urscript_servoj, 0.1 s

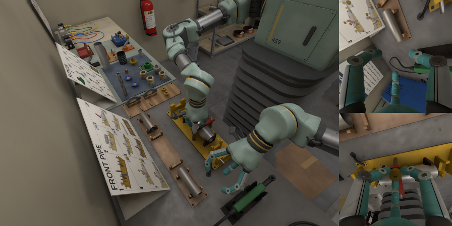R joints 78 18 -89 95 111 -106 -117, 492 -45 114, 0 0 -100, -67 -74 0, 26, tips 0 -21 146, 17 11 147, -19 10 146. L joints 79 45 -92 119 69 -86 108, 566 172 166, 57 -7 -82, -82 -5 -57, 68, tips 0 42 147, 36 -21 147, -36 -21 147. Torso joints 485. Base. Camera 764 255 687, -30 -57 -76, -84 53 -7
servoj([1.3560, 0.3174, -1.5604, 1.6645, 1.9412, -1.8587, -2.0368]) # right
rq_move(208) # right
set_thumb([0.000, -0.021, 0.146]) # right
set_index([0.017, 0.011, 0.147]) # right
set_middle([-0.019, 0.010, 0.146]) # right
servoj([1.3785, 0.7907, -1.6125, 2.0737, 1.1989, -1.4966, 1.8828]) # left
rq_move(134) # left
set_thumb([0.000, 0.042, 0.147]) # left
set_index([0.036, -0.021, 0.147]) # left
set_middle([-0.036, -0.021, 0.147]) # left
set_torso([0.485])
set_base([0.000, 0.000, 0.0000])

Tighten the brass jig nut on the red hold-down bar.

servoj([1.3575, 0.3158, -1.5649, 1.6637, 1.9402, -1.8521, -2.0037]) # right
rq_move(239) # right
set_thumb([0.000, -0.007, 0.140]) # right
set_index([0.001, 0.001, 0.138]) # right
set_middle([-0.003, 0.002, 0.138]) # right
servoj([1.3786, 0.7909, -1.6126, 2.0745, 1.1988, -1.4971, 1.8835]) # left
rq_move(133) # left
set_index([0.037, -0.021, 0.147]) # left
set_middle([-0.037, -0.021, 0.147]) # left
set_base([0.000, 0.000, 0.0002])
